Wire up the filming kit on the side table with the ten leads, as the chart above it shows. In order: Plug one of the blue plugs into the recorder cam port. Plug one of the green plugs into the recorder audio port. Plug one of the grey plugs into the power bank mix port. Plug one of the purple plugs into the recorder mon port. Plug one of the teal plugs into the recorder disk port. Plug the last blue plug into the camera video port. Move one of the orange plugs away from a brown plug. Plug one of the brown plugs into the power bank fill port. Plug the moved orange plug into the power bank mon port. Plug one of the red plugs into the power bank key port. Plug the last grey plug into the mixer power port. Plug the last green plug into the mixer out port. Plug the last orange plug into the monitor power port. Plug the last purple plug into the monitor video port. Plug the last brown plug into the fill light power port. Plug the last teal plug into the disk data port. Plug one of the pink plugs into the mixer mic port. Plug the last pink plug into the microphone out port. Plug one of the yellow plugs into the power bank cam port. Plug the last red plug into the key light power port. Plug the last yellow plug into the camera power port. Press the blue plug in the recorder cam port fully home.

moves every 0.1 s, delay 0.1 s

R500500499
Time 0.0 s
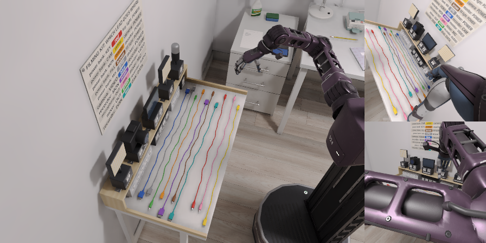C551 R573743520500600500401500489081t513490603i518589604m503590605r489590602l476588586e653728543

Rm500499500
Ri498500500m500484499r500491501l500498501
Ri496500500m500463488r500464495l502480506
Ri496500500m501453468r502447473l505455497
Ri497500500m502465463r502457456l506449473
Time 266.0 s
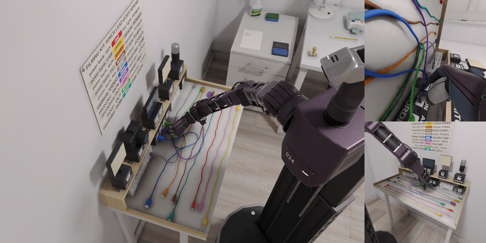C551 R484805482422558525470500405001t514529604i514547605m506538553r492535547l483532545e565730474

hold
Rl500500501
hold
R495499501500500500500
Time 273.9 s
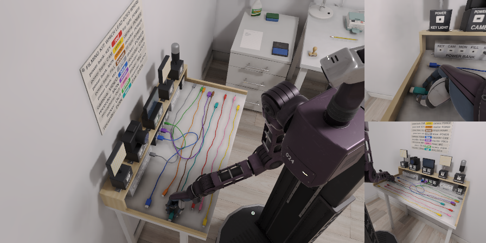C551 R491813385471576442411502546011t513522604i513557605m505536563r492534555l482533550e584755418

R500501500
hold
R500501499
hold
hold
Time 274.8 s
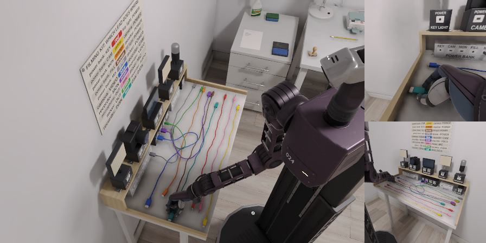C551 R491813385471577443411501546007t513526604i513554605m505536563r492534555l482533550e584755419

R500501499500500500500t500504500
Rt500501500i500499500
Rt500509497i501491497m500500499
Rt501518493i503483493m501500497r499500497l500500498
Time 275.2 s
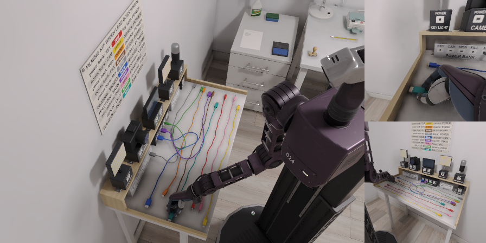C551 R491813385471577443411501546005t513527605i513552606m505536562r492534555l482533550e584755419

Rt502523490i504477490l501500498
Ri503478490m500500497
Rt501519493i502481492m500500497r500500498l501500498
Rt501516494i503483493l502498500
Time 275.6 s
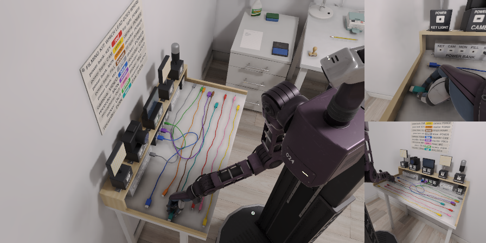C551 R491813385471577442411501546003t514528604i513551605m505536559r491534552l483533547e584755419

hold
hold
hold
hold
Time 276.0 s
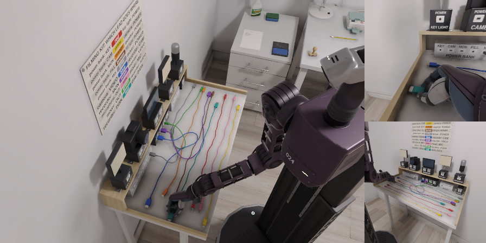C551 R491814385471577442411501546003t514528604i515551605m506536557r492534551l484531548e584755419

hold
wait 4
R501495499e501500506
R501488502e503500510
R502480513500503501500e508498517
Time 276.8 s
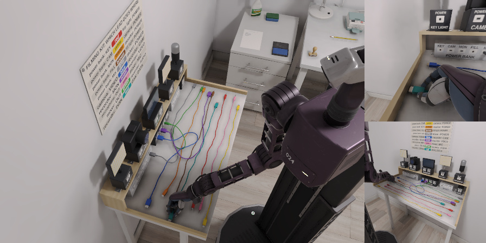C551 R491812385471577443411501546003t513528604i515551605m506536557r492534551l484531548e585755421

R503474527500508500500e513497523
R505472542500513500500e519495520
R506473554500518500500e522494517
R508476560500522500500e521492519
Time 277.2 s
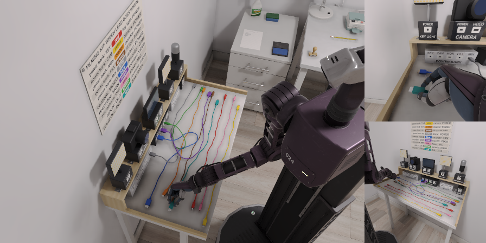C551 R492802398464577447418501557003t513528604i515551605m506536557r492534551l484531548e592753429

R508480562500525500500e515492523
R507484563500527500500e510492525
R507489564501529500500e505492526
R507494565501530500500e500492527
